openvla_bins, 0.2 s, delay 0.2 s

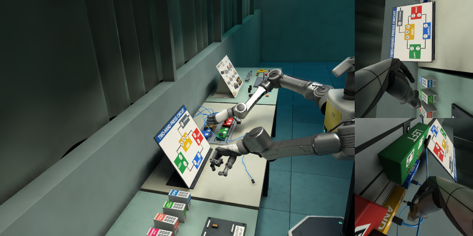R 203 21 1989, -70 10 71, -64 36 -68, 0, tips 18 40 123, 19 60 124, 7 49 67, -11 47 60. L 163 228 1249, -51 86 -3, 57 32 -76, 12, tips 16 -31 123, 18 -71 124, 7 -47 80, -11 -43 71. Base. Camera 899, -8 -91 -40

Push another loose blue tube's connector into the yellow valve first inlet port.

128 132 129 128 128 128 1 128 128 128 128 128 128 128 128 128 128 128 128 128 128 128 128 128 128 29 128 128 128 128 128 128 128 128 128 128 128 128 128 128 128
